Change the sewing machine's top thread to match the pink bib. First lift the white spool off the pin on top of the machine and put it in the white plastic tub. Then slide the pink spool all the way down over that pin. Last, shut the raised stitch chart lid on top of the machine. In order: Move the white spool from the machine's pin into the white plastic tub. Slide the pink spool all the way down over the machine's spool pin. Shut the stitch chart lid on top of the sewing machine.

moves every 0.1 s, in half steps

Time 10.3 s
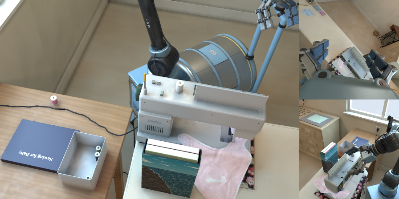C552 R613681473523561424411481458120

R503498503
R494504501502502501500
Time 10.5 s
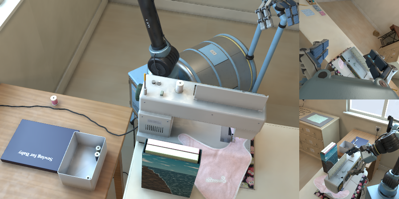C552 R613681473523561424411481458120

R481510498503504500491
R459522493507508498500
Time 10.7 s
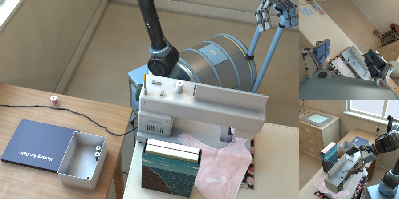C552 R611683473522562425411482459111

R439532489513514497491
R419542485515518497500
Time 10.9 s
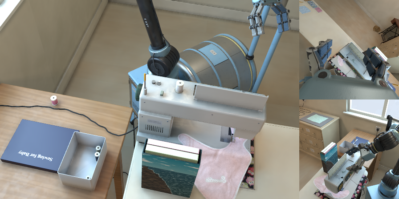C552 R604686471519565427408485463104

R407548484515520497491
R403550483517522498500
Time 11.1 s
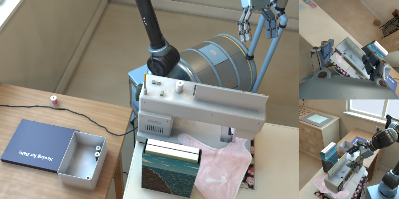C552 R594692469515569429406488468097

R403550483518522497492
R403550483518522497500
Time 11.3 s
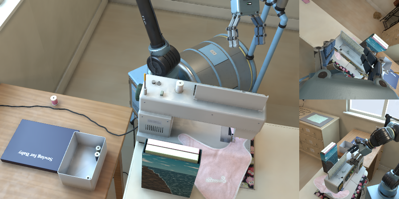C552 R586695468512572432404490473091

R400552483517522498491
R403552483518522500500
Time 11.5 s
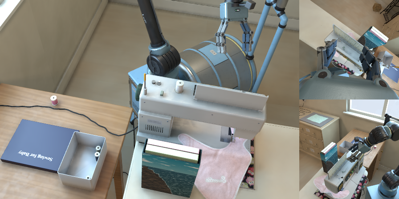C552 R574702466507577436402494481082

R403550483517522498492
R403548483518522497500
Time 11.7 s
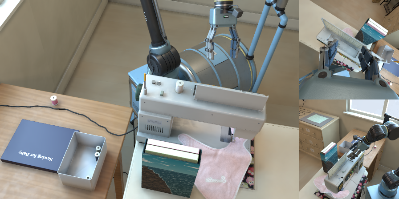C552 R564707464504580441401496488075

R403550483518522497492
R403550480517522498500
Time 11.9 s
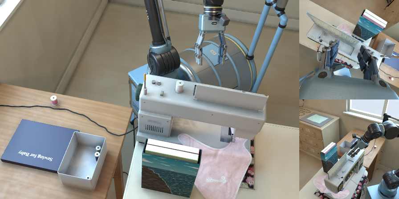C552 R554712462502584446400499495067

R401550482517522498494
R407546484516522500500
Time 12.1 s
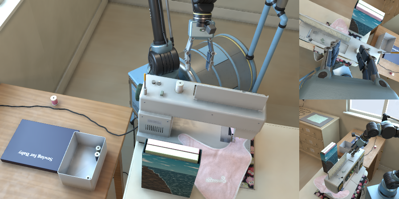C552 R543718460499587451400500502062

R419542485516520500500
R438532488513516500500
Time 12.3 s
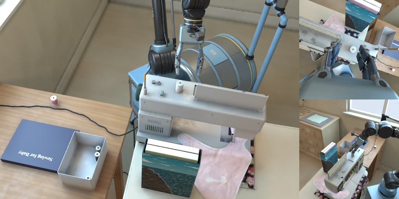C552 R535722459497590456400501508062

R456522490510510500500
R478510495504506501500
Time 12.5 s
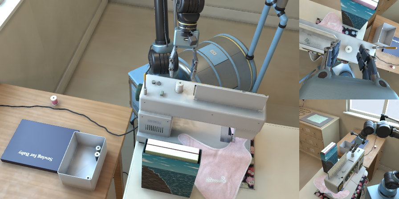C552 R531724458496591458401501511062

R494504498502502501497
hold
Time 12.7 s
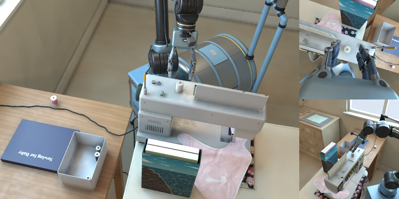C552 R531724458496591458401501512059

hold
hold
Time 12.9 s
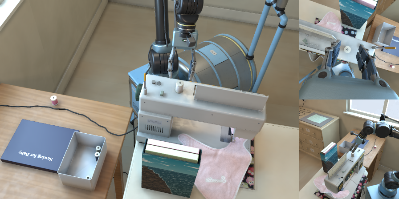C552 R531724458496591458401501512059

hold
hold
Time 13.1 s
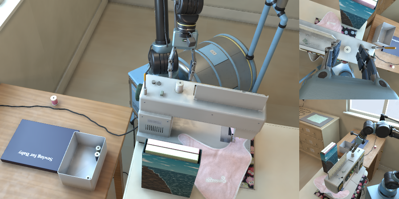C552 R531724458496591458401500512059

hold
R506498502
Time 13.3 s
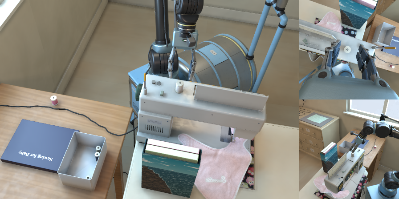C552 R531724458496591458401500512059

R507498504
hold
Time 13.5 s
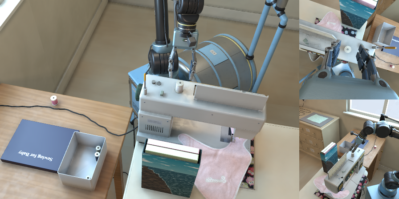C552 R531724458496591458401500512059

hold
hold
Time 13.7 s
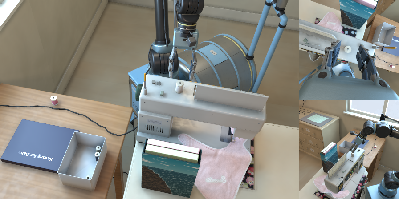C552 R531724458496591458401500512059

R504514501500500500497
R506534502500500500490
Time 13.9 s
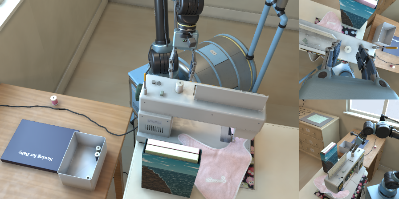C552 R531726458496591458401501512053

R506552505
R506558505499500502494
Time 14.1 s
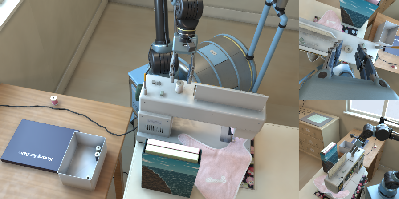C552 R532731458496591458401501512046

R505552504
R504538501
